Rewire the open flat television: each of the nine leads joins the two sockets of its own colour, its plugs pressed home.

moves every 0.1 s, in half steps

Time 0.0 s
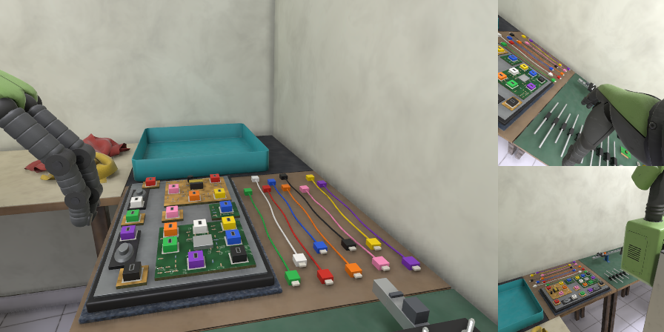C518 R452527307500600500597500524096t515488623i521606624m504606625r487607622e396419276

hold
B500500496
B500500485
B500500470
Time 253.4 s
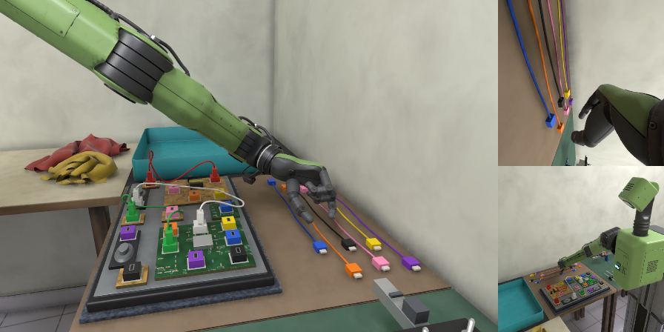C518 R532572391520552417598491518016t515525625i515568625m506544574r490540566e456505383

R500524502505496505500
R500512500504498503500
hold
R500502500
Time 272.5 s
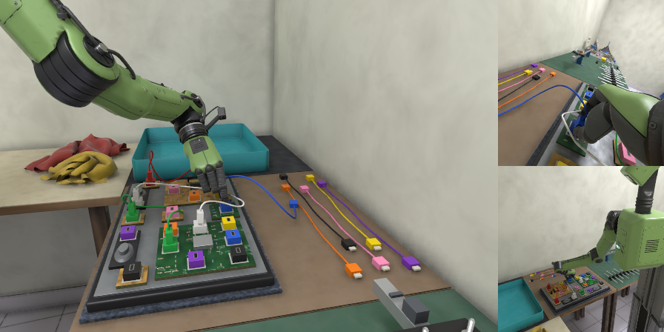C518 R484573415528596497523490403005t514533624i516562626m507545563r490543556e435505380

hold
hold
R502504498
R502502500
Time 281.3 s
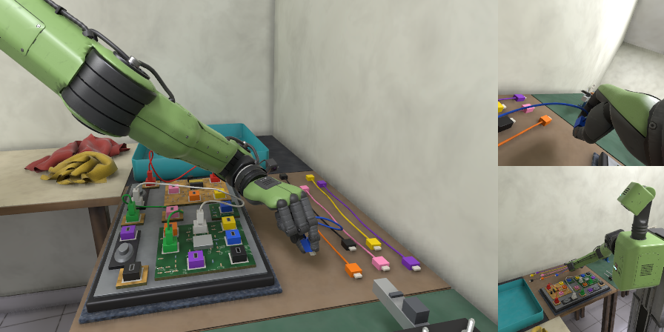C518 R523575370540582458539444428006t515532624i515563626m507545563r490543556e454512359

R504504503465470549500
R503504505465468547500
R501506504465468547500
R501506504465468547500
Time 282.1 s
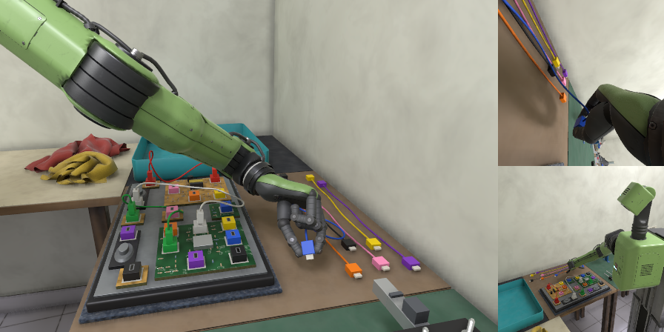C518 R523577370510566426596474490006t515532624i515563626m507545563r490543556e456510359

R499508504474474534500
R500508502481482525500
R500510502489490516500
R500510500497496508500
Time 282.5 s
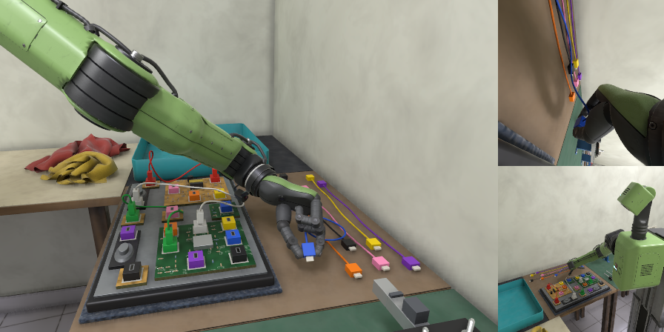C518 R523578370509557418600493506006t515532624i515563626m507545563r490543556e455510359

R500510500
R498506500502500500500
hold
R500502500
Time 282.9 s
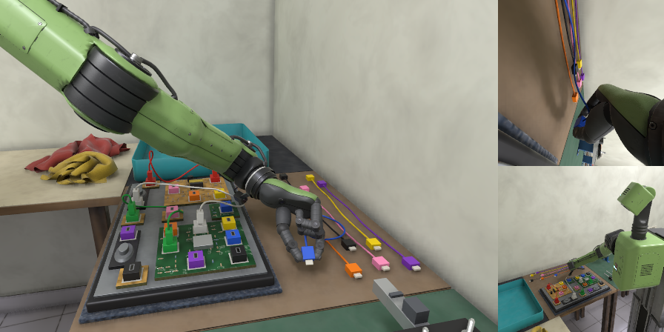C518 R523580370509557419600494507006t515532624i515563626m507545563r490543556e455511360

hold
R500500500
hold
R500500500
R499508504502500502500
R501518508503500505500
R500516514505500505500
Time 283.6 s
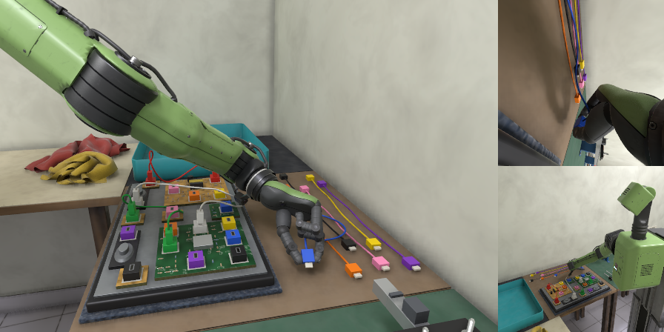C518 R523582371508559419600496507006t515532624i515563626m507545563r490543556e454512361

R499510518504500503500
R499508518504500503500
R497510516504500503500
R498512512504500503500
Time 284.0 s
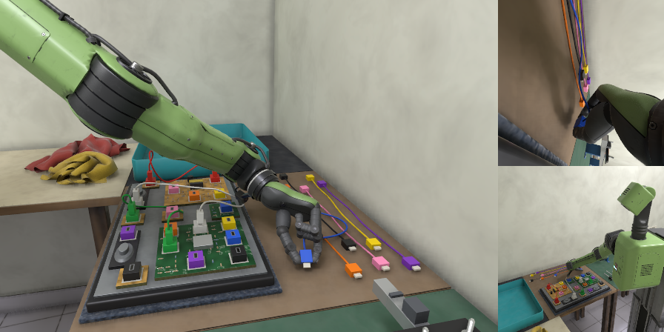C518 R522584375506561421600499507006t515532624i515563626m507545563r490543556e454514364

R500512510504500503500
R501512506504500503500
R499510504
hold
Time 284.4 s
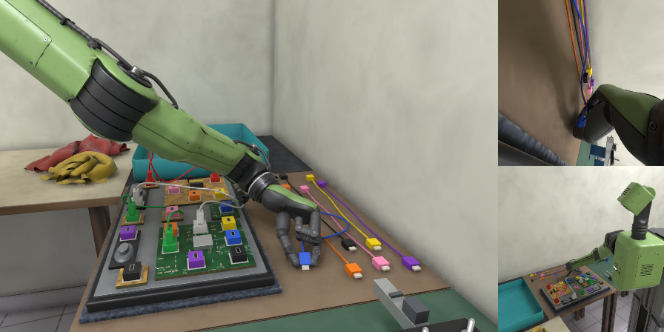C518 R522587376505563423600500507006t515532624i515563626m507545563r490543556e453515365

Rt501511497i502489497
R500502500500500500500t501513496i502487496
Rt501515495i502485495
Rt501512497i502488497
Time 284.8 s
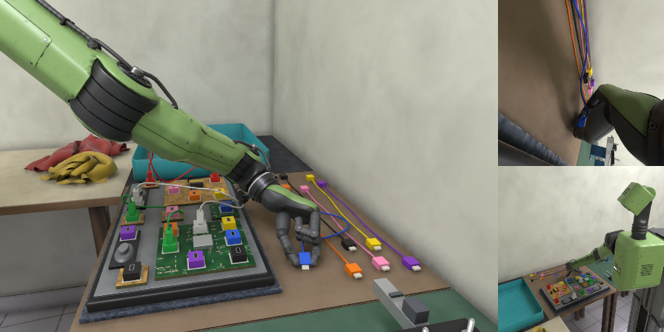C518 R522587376505564423600500507006t514533624i515563626m507545563r490543556e453515366

Rt501504499i501496499
R500502500t501499500i500501500
Rt501497500i500502500
Rt500497500i499503500
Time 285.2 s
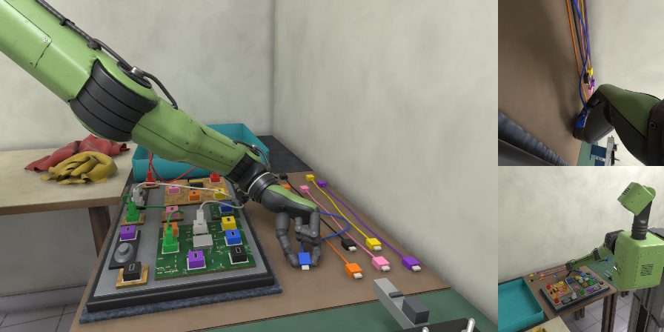C518 R522587376505564423600501507008t515531625i515564626m507545563r490543556e453515366

R500496502t500496500i500504500
R500488502498500498500t500493500i500508500m500499505r500498504
R499478504497500495500i500505500m500499504r500499505
R497470506495500495500i500502500m500500506r500499505
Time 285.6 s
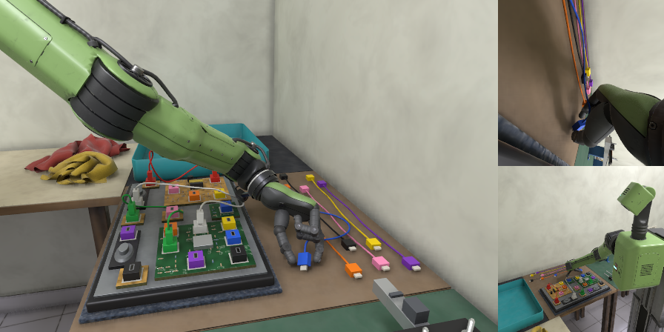C518 R522585377506563422600499507018t515525625i515571626m507544566r490542559e454514365

R499464508493500495500m499500506r500499505
R499462508493500495500m499500506r500499505
R497470506494500497500m500500502r500499504
R497478504494502497500m500500502
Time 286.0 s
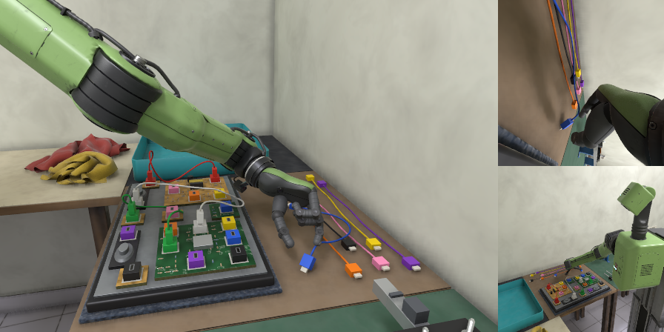C518 R522577378508559420600496507019t515523624i515571626m506544572r490541565e455512363

R500486502
hold
R500498500m500500501
Rm500500501
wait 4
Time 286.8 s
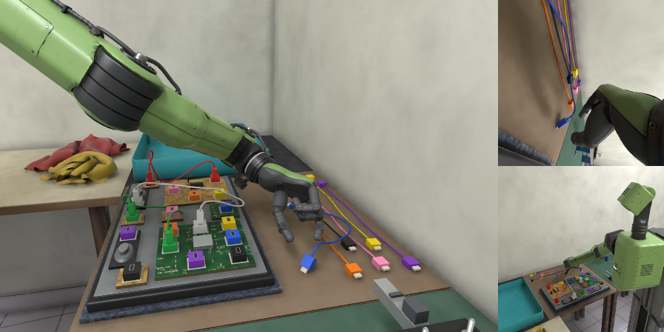C518 R522575378508558419600496506019t515523624i515571626m506544574r490540566e456511363

R498490500e500490498
R498474500e500474498
R500456500e500460498
R500448500e502452498
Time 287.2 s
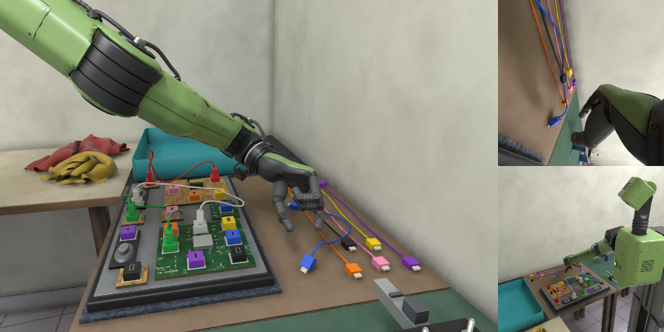C518 R522569378508558419600495506019t515523624i515571626m506544574r490540566e456506363

R498448500e502452498
R498454500e500456498
R500468500e498464500
R500486500
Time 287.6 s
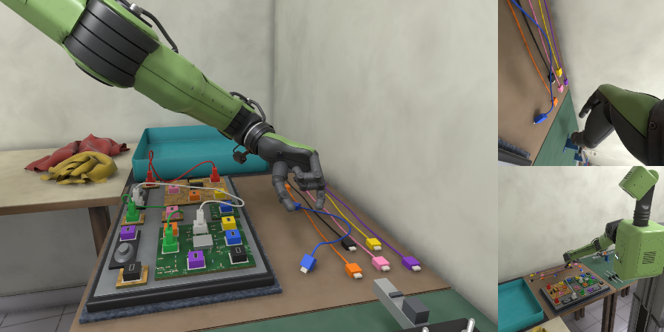C518 R522560378508558419600495506019t515523624i515571626m506544574r490540566e456496363

hold
hold
hold
hold
B500500499
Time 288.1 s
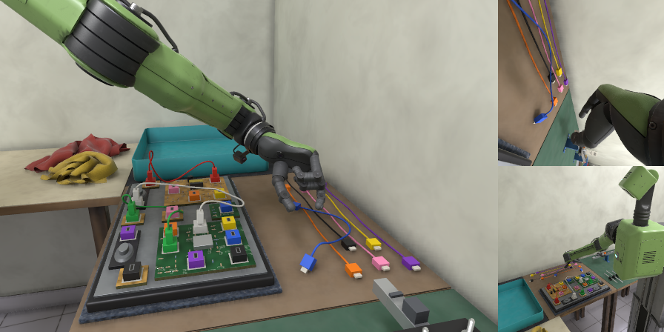C518 R522561379508558419600495506019t515523624i515571626m506544574r490540566e456496363

B500500490
B500500474
R501500496 B500500456
B500500443
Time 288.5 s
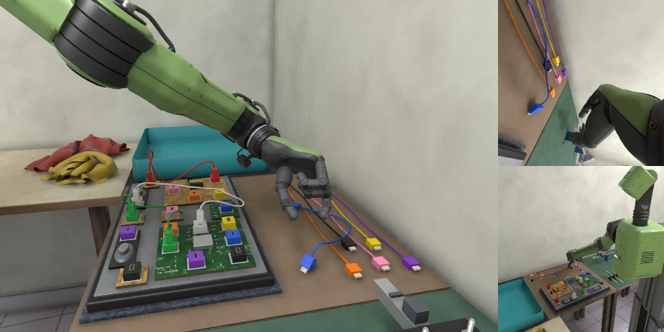C518 R522560366502558418600495499019t515523624i515571626m506544574r490540566e455496356

B500500435
R498500498 B500500435
B500500442
B500500454
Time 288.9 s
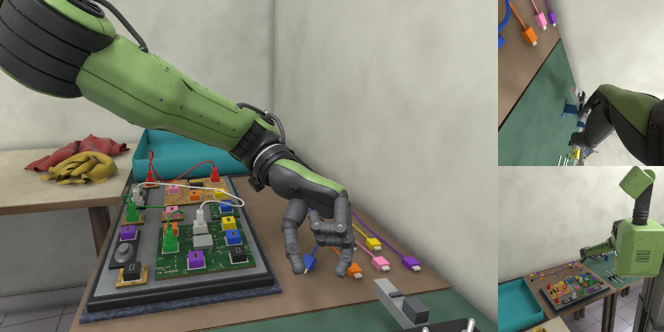C518 R520561335488558419598495482019t515523624i515571626m506544574r490540566e451496335

B500500470
R499498504 B500500487
hold
hold
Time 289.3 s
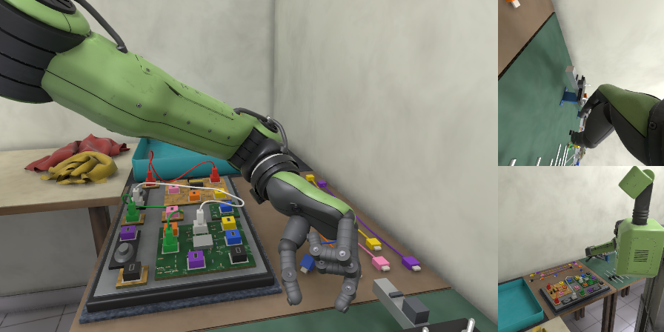C518 R517561322482558420597495475019t515523624i515571626m506544574r490540566e449496329

R500498502
hold
hold
R500502524509502494500t501501500i500497500
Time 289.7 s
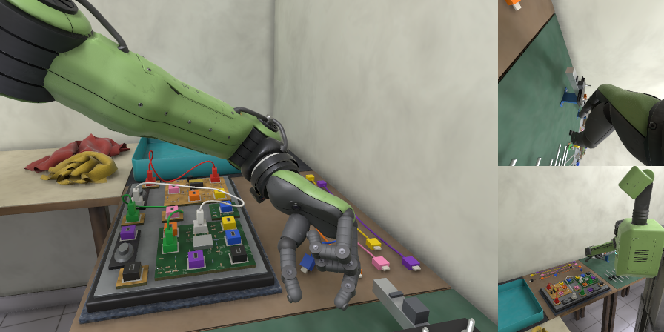C518 R517560323482558420597495475019t515523624i515571626m506544574r490540566e449496329

R501506551519508487500t501506499i501493498r500500499
R503508576528516479500t500501500i500498499r500499500
R503510588536522470500t500501500r500500501
R502510592538528466500i499502501r500500501
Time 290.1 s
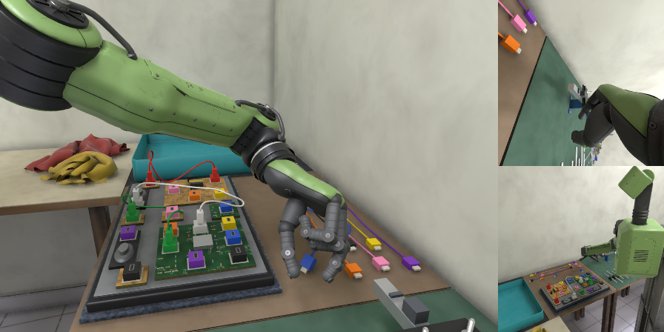C518 R517563338485575435592487463015t515526624i516567625m506544574r490540566e450499334

R501512589540532468500
R503514588540534470500
R503520586539534472500
R501528577534530480500
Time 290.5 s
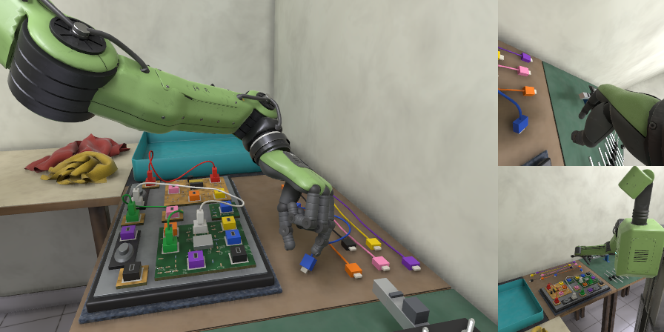C518 R518567358491593463576482437016t515526624i515568626m506544574r490540566e449504345

R501536561529522487500
R502536537519514493500
R501532518510508500500
R499524506506502501500
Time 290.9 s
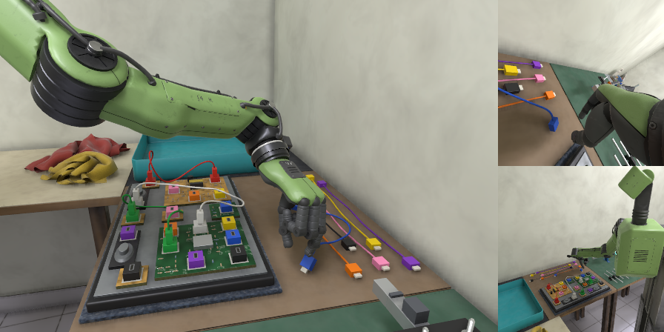C518 R518574368493597478567488426016t515526624i515568626m506544574r490540566e449507353

R500514502
hold
R500502500500500500500
hold
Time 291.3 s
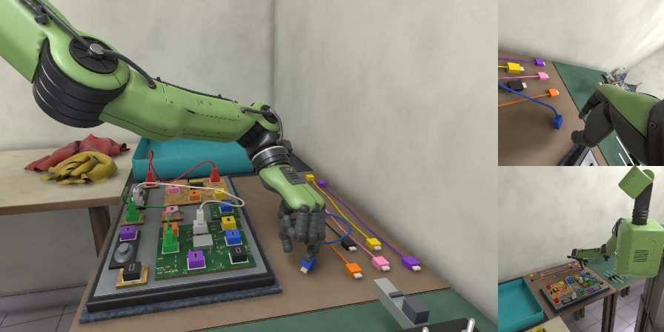C518 R518576368493598480566490426016t515526624i515568626m506544574r490540566e448507354

R500500500
hold
hold
R507506505502500502500
R514514511505498505500
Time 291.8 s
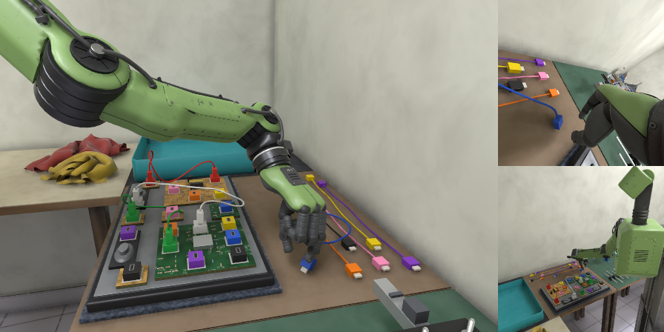C518 R519577369492598481566491426016t515526624i515568626m506544574r490540566e449507355

R519520518507496505500
R521524518509496506500
R520522516510498504500
R516518513510500504500
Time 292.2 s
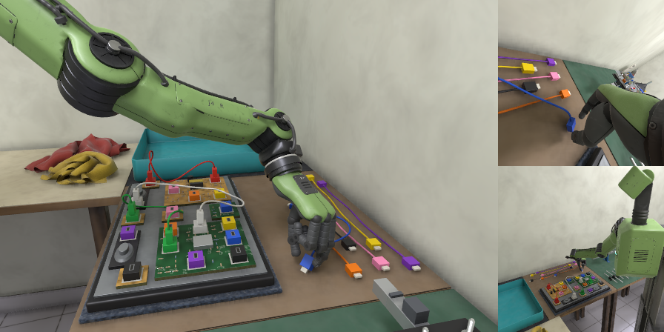C518 R523582372488598487568498427016t515526624i515568626m506544574r490540566e451505364

R510516510508498501500
R505512507
R502506502502500500500
hold
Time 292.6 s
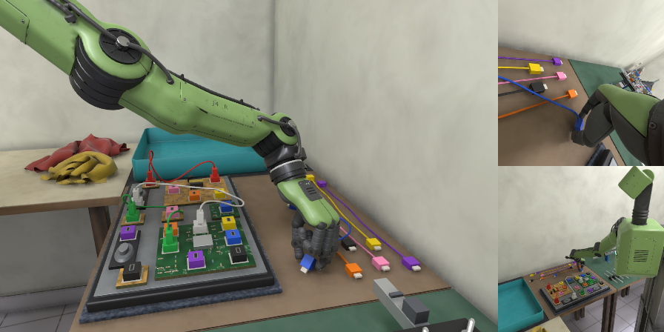C518 R525584374487599490569502427016t515526624i515568626m506544574r490540566e452504368

hold
hold
Rt500508500i500494500
Rt500511500
Rt500505500i501494500
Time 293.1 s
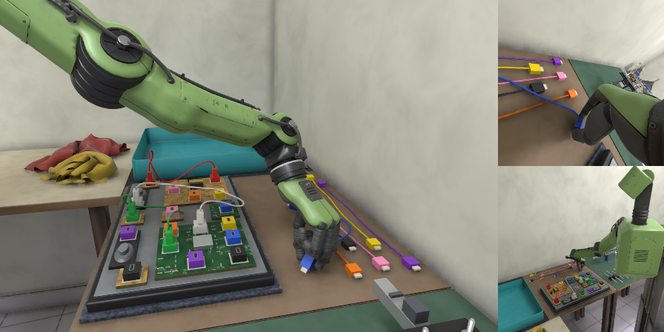C518 R525584374487599491569502427008t515531625i515565626m506544574r490540566e452504368

Rt500499500
Rt500505498i501490497m500500499r500500499
Rt502514495i502485495m500500497r500500497
Rt502520493i502482493
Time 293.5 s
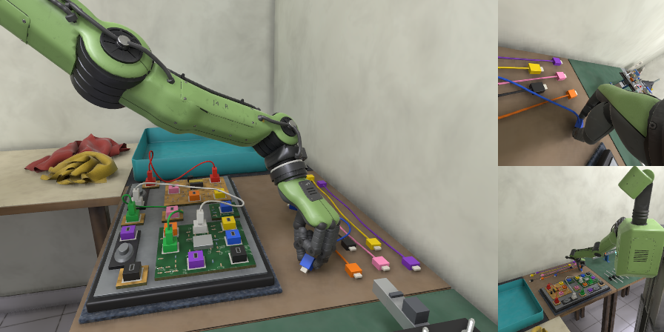C518 R525584374487599491569502427006t515531624i515561625m506544573r490540565e452504368

Rm500500497r500500497
Ri503483494m500500497r500500497
Rm500500497r500500497
Rm500500497r500500497
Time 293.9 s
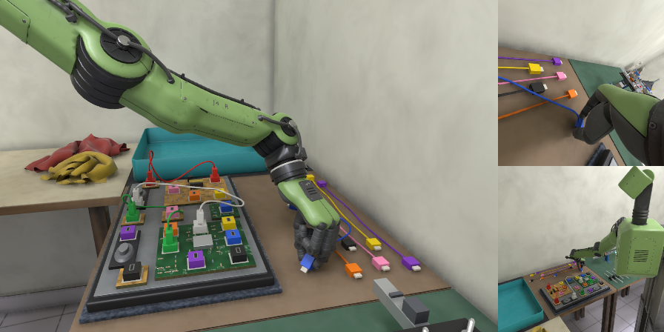C518 R525584374487599490569502427006t515532624i515561625m506544570r490540562e452504368

hold
Rm500500497r500501497
R500488502498504502500
R497466506495512503500
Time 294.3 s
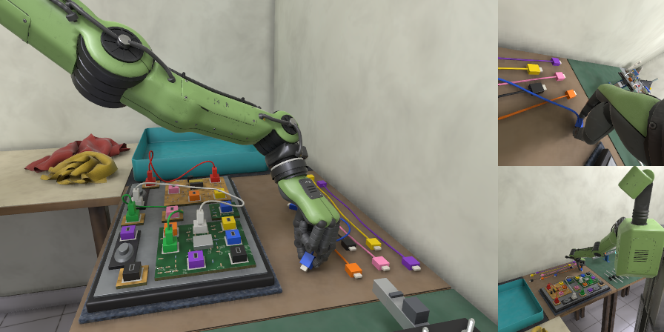C518 R525583374486599490567502426006t515532624i516561625m506544566r490541558e453503368

R486454512492518499500m500500497r500501498
R465454512492518490500
R450460509493512483500
R442468506498504477500
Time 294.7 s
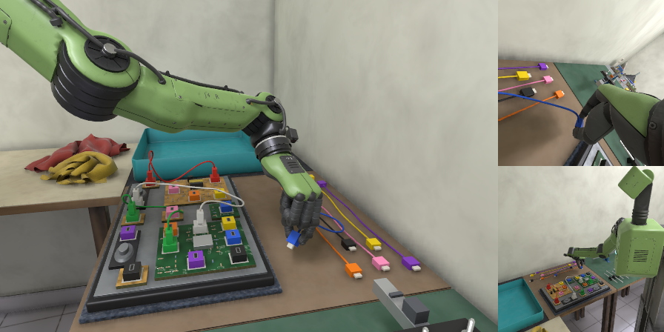C518 R517573377494599486558492419006t515532624i516561625m507544563r490542556e450507361

R436474507505504472500
R425476509514508468500
R415476509520516467500
R405474510524528468500
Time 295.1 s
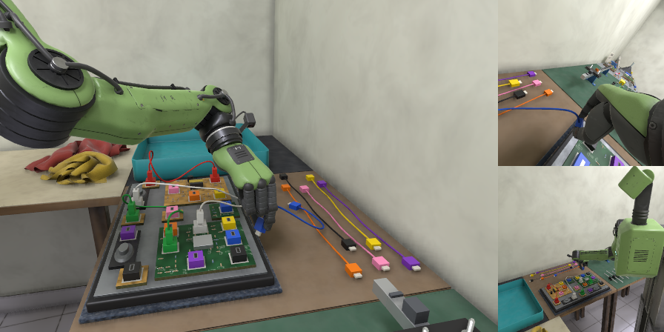C518 R504568378514599494551488415006t515532624i516561625m507544563r490542556e442511343

R407476510525534474500
R417482512522532481500
R435492511516524491500
R454502508511516496500
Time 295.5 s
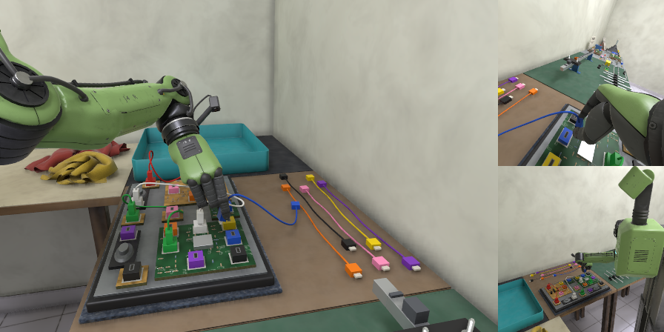C518 R486564380529595505529496404006t515532624i516561625m507544563r490542556e435513336

R473506505506512499500
R485508503
R495506503502504502500
R497504504
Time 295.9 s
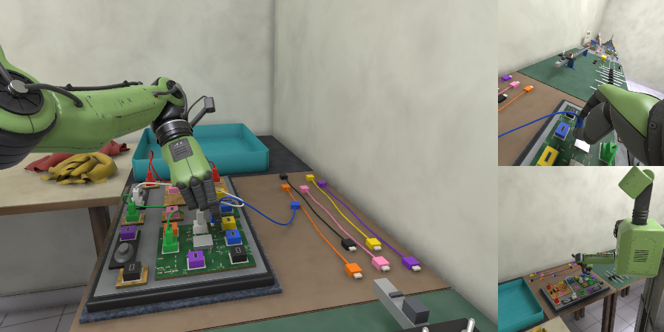C518 R483565381529595506524499403006t515532624i516561625m507544563r490542556e432515337

hold
Rt503518494m500501500r500501500
R500500500
hold
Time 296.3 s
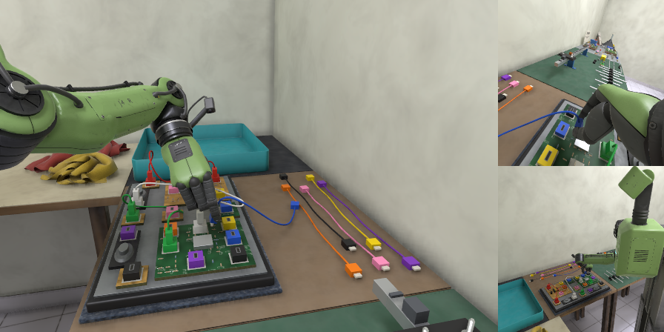C518 R483565381529595506524499403006t516532624i516561625m507545563r490543556e432515337

hold
hold
R526508504495502503500
R547516508493502507500
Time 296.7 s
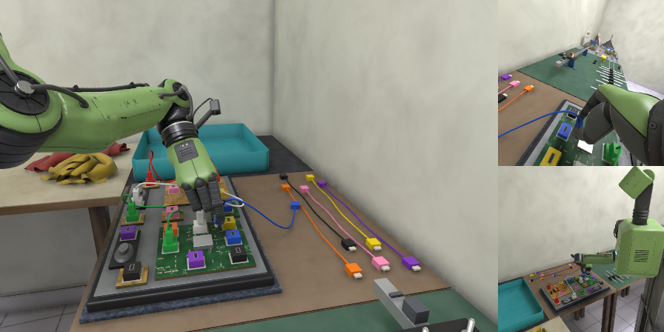C518 R485566381528596505524498403006t516532624i516561625m507545563r490543556e433515339

R549518511495502507500
R535518506
R520514501500500502500
R508510499
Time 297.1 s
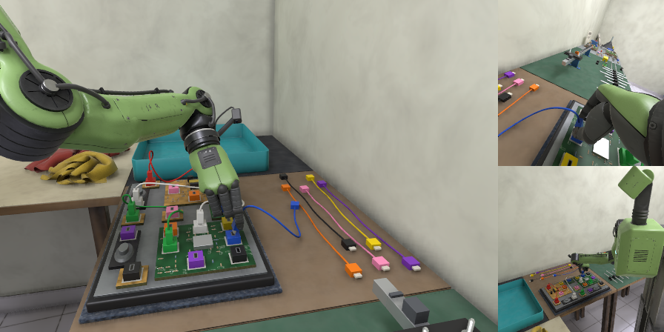C518 R493570383525597502523496403006t516532624i516561625m507545563r490543556e436515345

R502508500
R500506500500500500500
R498504500
R496504499
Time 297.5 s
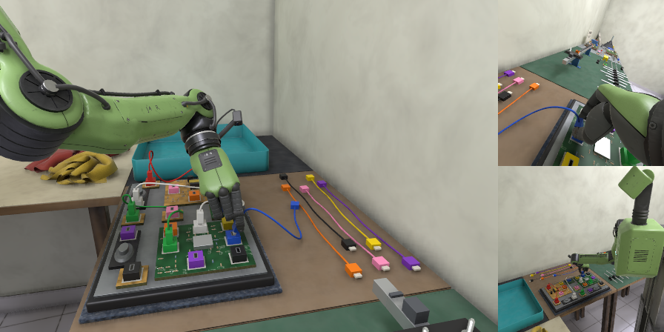C518 R493571383524597502523497403006t516532624i516561625m507545563r490543556e436515346

R494504499
R492504499
R492502499
R490502496
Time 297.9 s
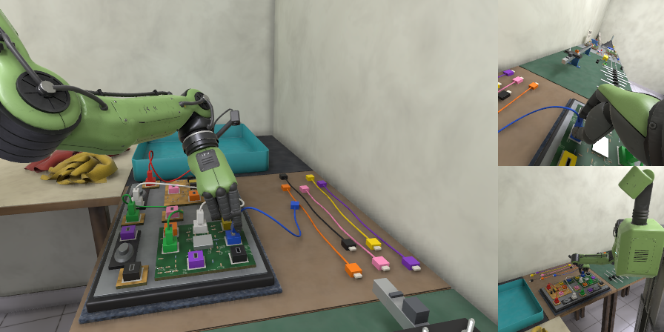C518 R492571383524597503523497403006t517532624i516561625m507545563r490543556e435516345

R490504496500500502500
R489504496
R489504496
hold
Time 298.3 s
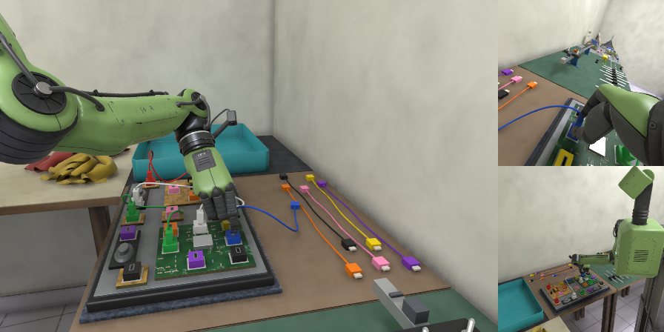C518 R490571382524597503523497403006t519532624i516561625m507545563r490543556e435516344

Rt498518494
R498506500
R500506500
R500506498
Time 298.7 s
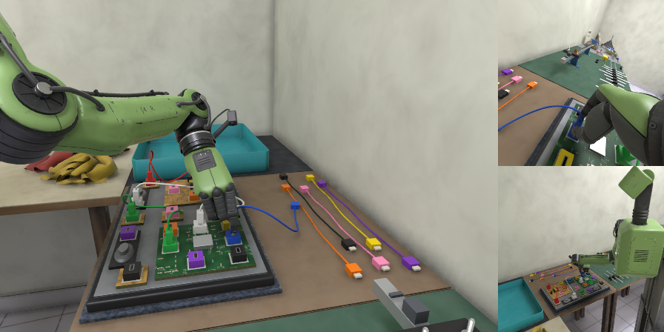C518 R491571383524597503523497403006t518532624i516562625m507545563r490543556e435516344

R500506498
hold
hold
hold
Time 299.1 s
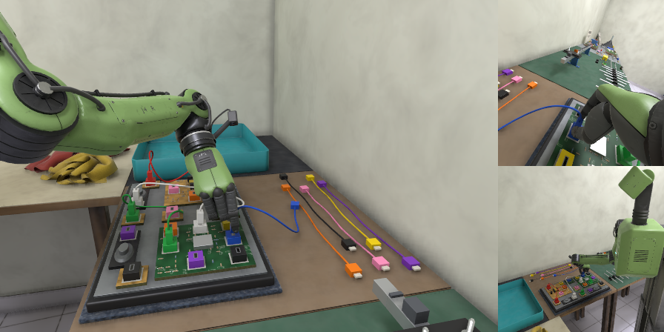C518 R491571383524597503523497403006t518532624i516562625m507545563r490543556e435516344

Rt498522492i504479491
Rt500532485i506469484
Rt500534484i505467483
R497504493500496498500
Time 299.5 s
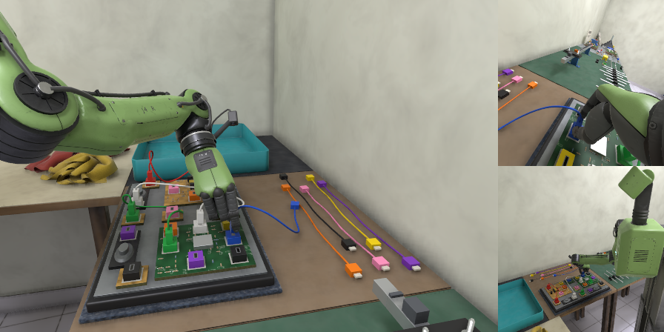C518 R491571383524597503523497403005t517533624i516561625m507545563r490543556e435516345

R497504491503492496500
R495504493503504494500
R495504495503516494500
R498504502497514504500
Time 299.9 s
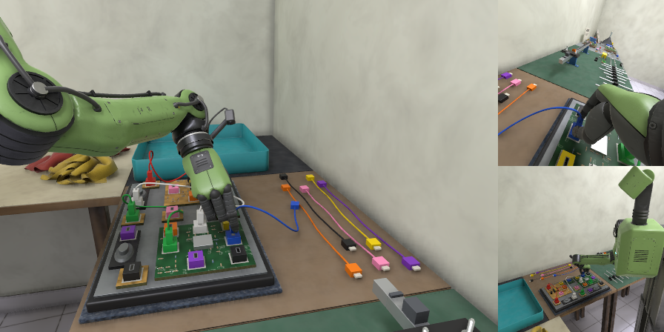C518 R491571382528596504519499402005t516533624i516561625m507545563r490543556e434516343

R501504508489504514500
R501506506491490517500
R500506502494482511500
R494508491505486495500
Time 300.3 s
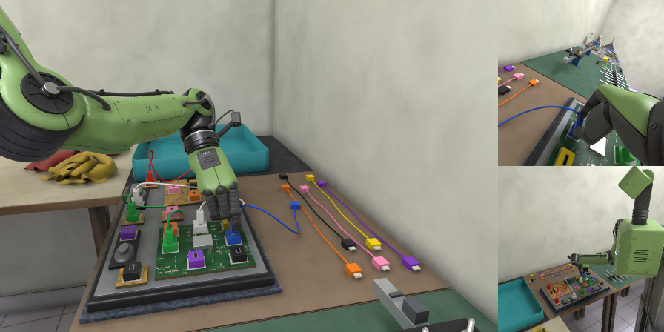C518 R491571383520598501526496404005t515533624i517561625m507545563r490543556e436516346

R491510484513496484500
R496510489501510496500
R502512498487516514500
R500512502495508507500
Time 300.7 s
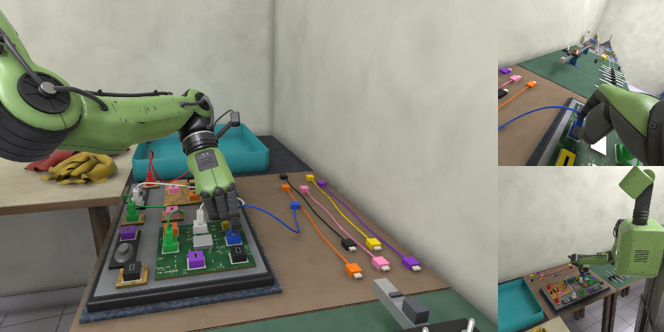C518 R491571383522598500521496402005t515533624i517561625m507545563r490543556e435516346

R490512496510498492500
R489512492507496493500t504534484
R495512493497498506500
R500514498
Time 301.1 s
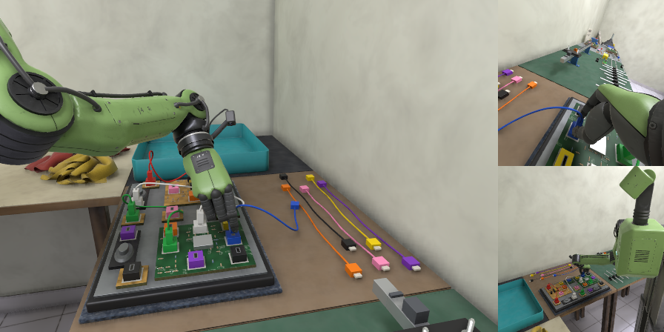C518 R490572383525597504523498403005t517533624i517561625m507545563r490543556e434516344

hold
hold
hold
hold
